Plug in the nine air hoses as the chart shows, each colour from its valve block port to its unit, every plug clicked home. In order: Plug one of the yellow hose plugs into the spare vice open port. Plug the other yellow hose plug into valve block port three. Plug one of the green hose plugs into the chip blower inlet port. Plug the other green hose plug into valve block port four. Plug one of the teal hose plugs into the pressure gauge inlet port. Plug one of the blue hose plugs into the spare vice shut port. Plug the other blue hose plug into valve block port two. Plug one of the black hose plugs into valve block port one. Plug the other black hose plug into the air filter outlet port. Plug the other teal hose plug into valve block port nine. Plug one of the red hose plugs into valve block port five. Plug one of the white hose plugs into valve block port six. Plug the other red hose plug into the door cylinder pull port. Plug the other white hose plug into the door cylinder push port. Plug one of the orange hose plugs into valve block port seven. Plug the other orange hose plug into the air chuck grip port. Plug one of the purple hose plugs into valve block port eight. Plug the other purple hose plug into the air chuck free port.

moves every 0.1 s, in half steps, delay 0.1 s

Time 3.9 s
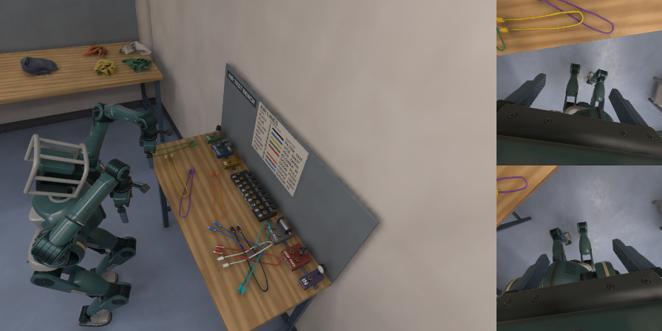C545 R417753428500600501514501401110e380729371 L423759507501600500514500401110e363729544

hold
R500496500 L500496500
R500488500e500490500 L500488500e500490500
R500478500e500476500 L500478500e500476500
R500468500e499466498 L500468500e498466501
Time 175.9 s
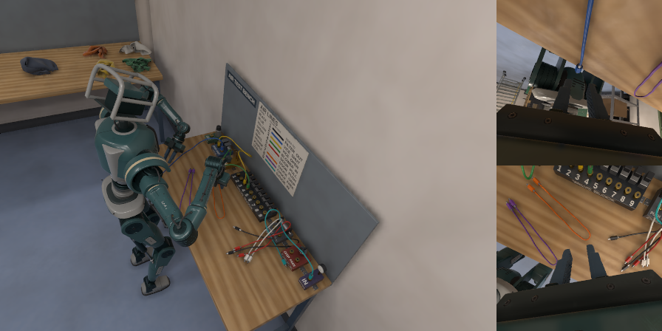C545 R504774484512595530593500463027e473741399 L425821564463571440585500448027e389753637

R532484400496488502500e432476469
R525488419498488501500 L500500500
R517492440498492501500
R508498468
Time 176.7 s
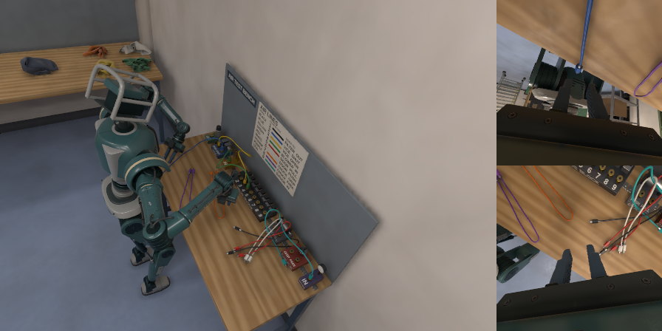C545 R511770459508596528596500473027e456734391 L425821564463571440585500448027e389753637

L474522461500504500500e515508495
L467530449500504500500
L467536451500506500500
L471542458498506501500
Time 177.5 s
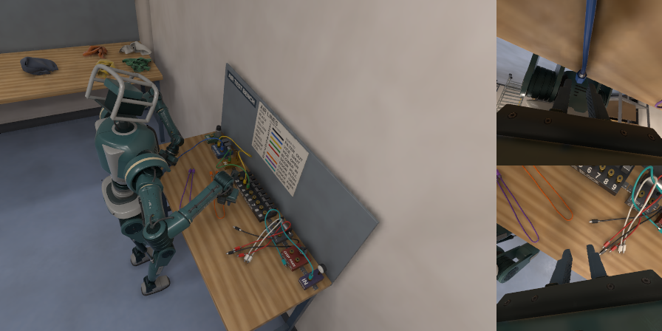C545 R511770459508596528596500473027e456734391 L416834550460570442582500443027e396762634

L500518500
hold
L500506500500500500474
hold
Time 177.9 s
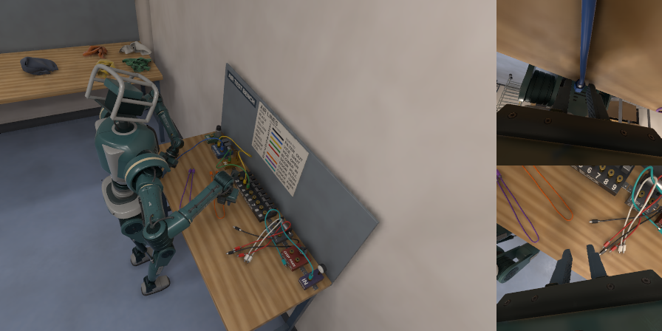C545 R511770459508596528596500473027e456734392 L416837550460570441582499443027e396764633

hold
hold
hold
hold
L500482500
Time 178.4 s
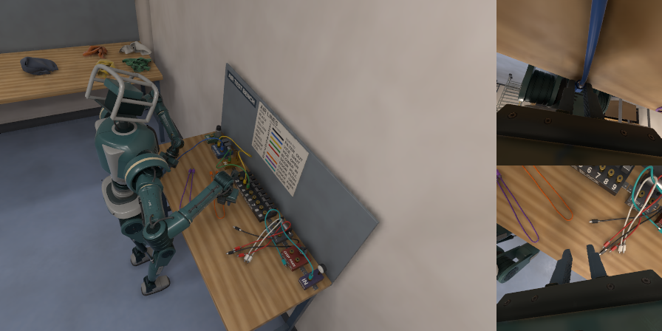C545 R511770459508596528596500473027e456734391 L416837550459570441582499443016e396764633

L502458499504500498500
L513428494509504490500e510446509
L524410489514510478500
R502500499 L538406487518514472500
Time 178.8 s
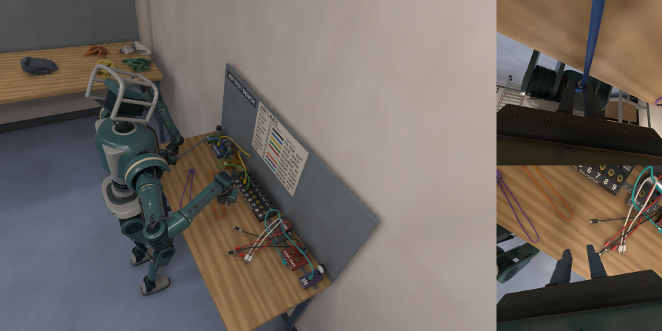C545 R511770459508596528596500473027e456734391 L417829549461573444582498442016e397758634

L549414487519516470500
L563424485520516467500
L575432482522514466500
L588442476522514466500e569430454
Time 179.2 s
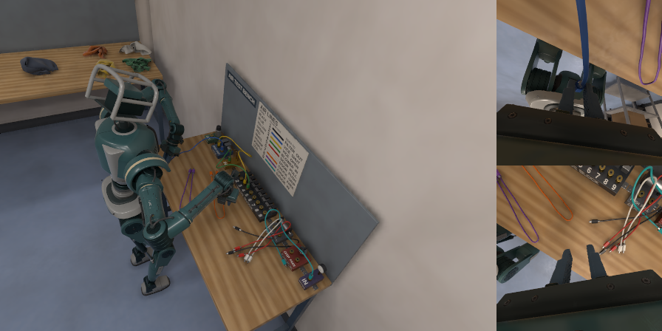C545 R511770459508596528596500473027e456734392 L428810546475588459573490432016e406743632

L596454475522516466500e570436445
L601464475522516466500e565446440
L605474475522514466500e559454436
L609484476521514464500
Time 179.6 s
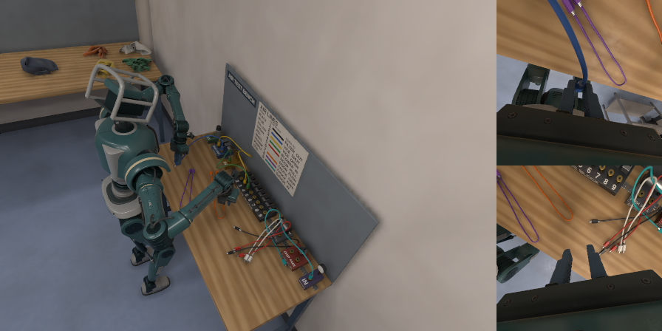C545 R511770459508596528596500473027e456734392 L448799541494597477562485423016e421729620

L608492478521516464500
L611498484522516466500
L614504491522514466500
L614508500521514464500
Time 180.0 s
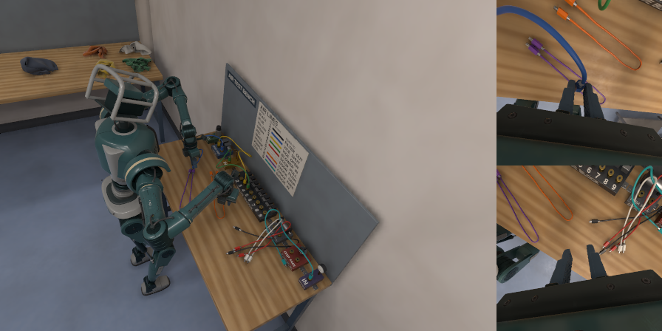C545 R511770459508596528596500473027e456734392 L472796536518598493548485414016e432723606

L615512508521516464500
L615514517521516464500
L611518523521516464500e521510464
L610522530522516466500e519516470
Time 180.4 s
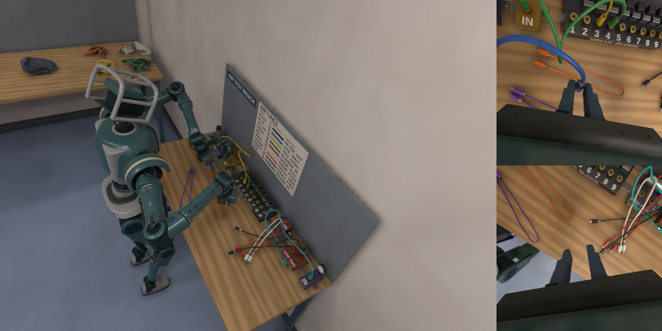C545 R511770459508596528596500473027e456734392 L496798537542591505535489407016e438724596

L606524536522516466500e517524475
L601528540519514470500
L595532541515512476500
L573530536509506485500
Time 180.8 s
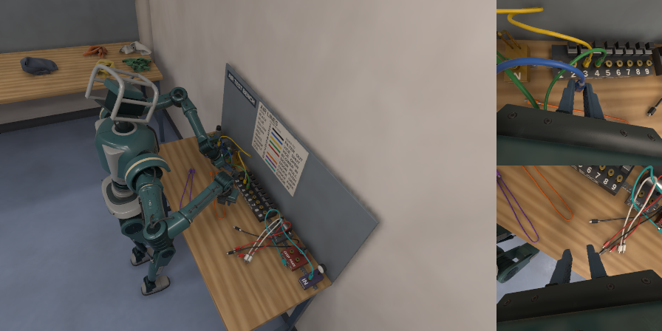C545 R511770459508596528596500473027e456734392 L519803544563576512523497403016e442729590

L550526528504502494500
L525518517
hold
hold
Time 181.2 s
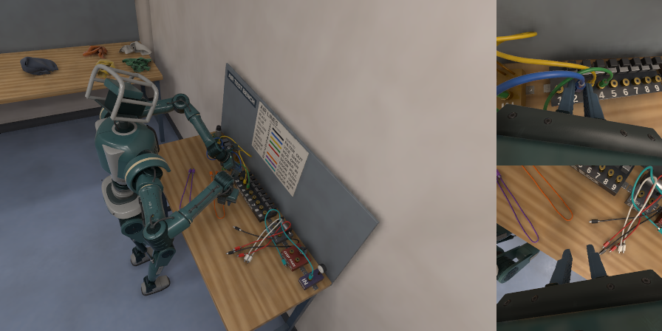C545 R511770459508596528596500473027e456734392 L531808549568572514520500402016e444735588

hold
hold
L509514505
L517530508
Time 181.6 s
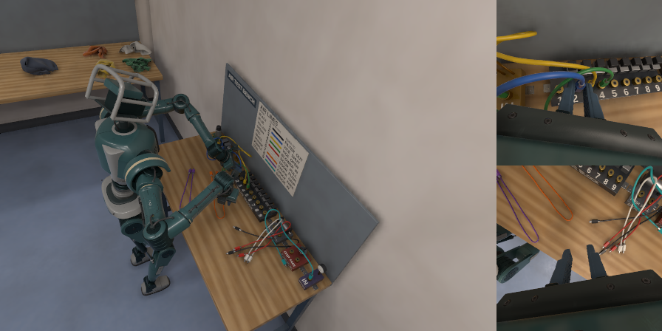C545 R511770459508596528596500473027e456734392 L531808549568572514520500402016e444735588

L516538506
L511540506e505540496
L508534503e503538501
L503526503e497528503
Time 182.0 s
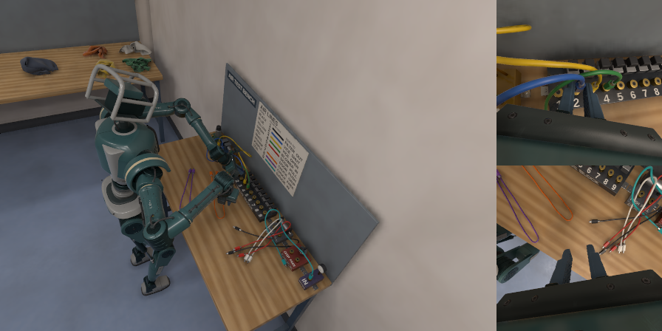C545 R511770459508596528596500473027e456734392 L534815551568572514520500402016e445742586

L500514500e499520503
Le499508503
hold
hold
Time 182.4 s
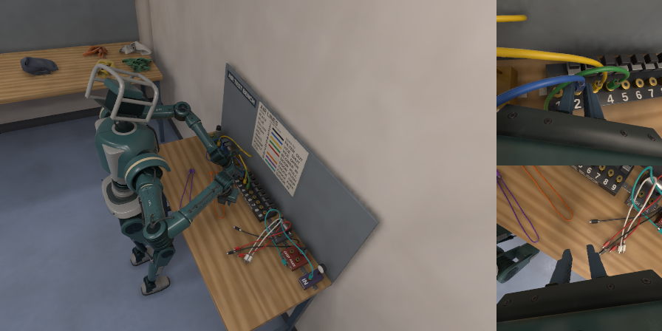C545 R511770459508596528596500473027e456734392 L535819551568572514520500402016e445747586

L500506500
L501512502
L500514500
L500512500
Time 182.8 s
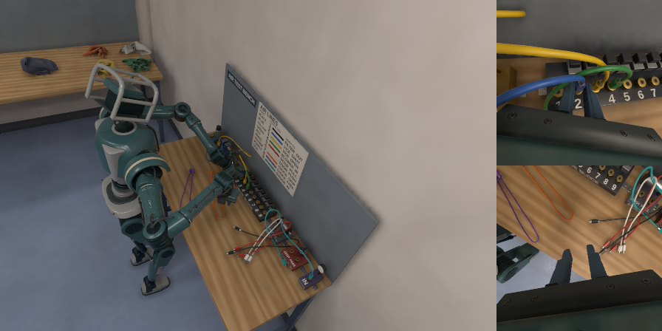C545 R511770459508596528596500473027e456734391 L535820551568572514520500402016e445747586

L500514500
L500514500
hold
hold
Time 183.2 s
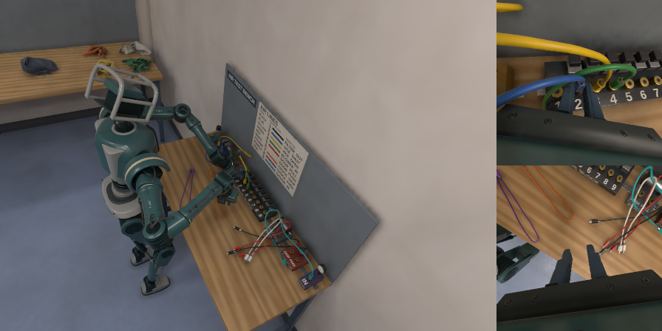C545 R511770459508596528596500473027e456734391 L535822551569571514520500402016e445749586

hold
L500518500
L500526500
L501530502
L503536501
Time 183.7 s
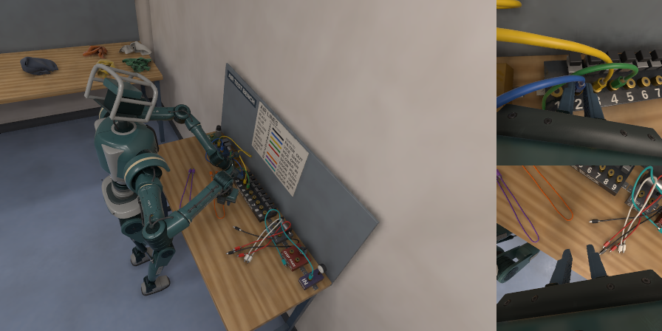C545 R511770459509596528596499473027e456734392 L535823551570570514520500402016e445750585

L503536501
L500526500
L498514501
L498502501
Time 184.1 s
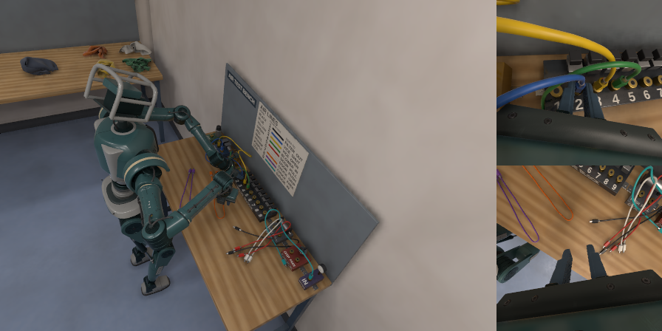C545 R511770459509596528596499473027e456734391 L535824551570570514520500402016e445751585

L498496501
hold
L498502501
L497510499
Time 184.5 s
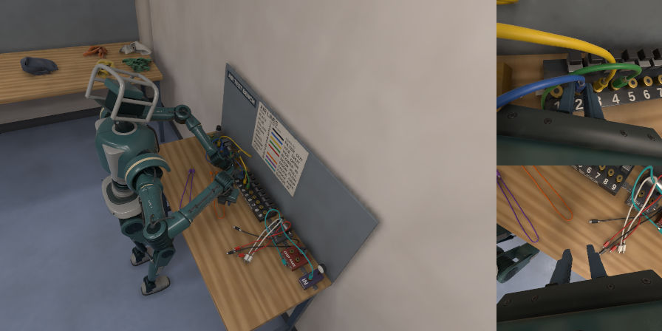C545 R511770459508596528596500473027e456734391 L535824551569571514520500402016e445750585

L497506499
L497502499
hold
hold
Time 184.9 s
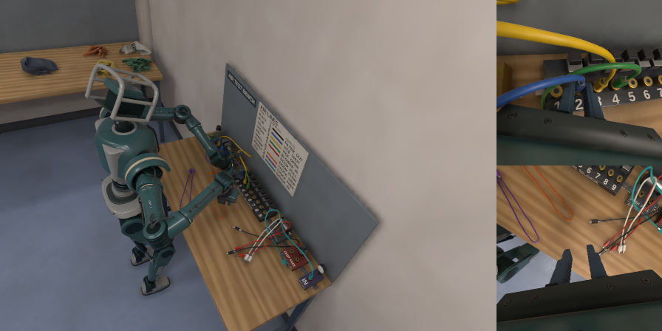C545 R512770459508596528596500473027e456734392 L535824551569571514520500402016e445751585

hold
L497502499499500503511
hold
L498500501
hold
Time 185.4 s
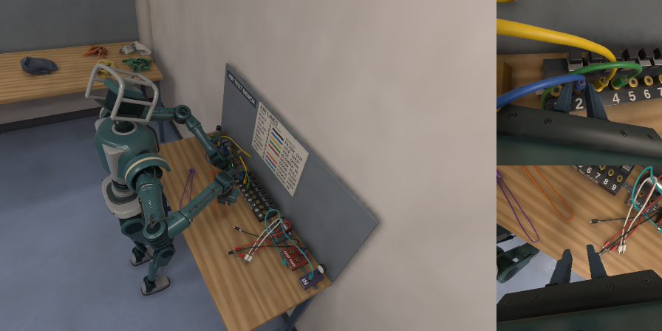C545 R511770459508596528596500473027e456734392 L535825551568572514520500402027e445751585

L492490497
L475472493
L456450489
L438434484
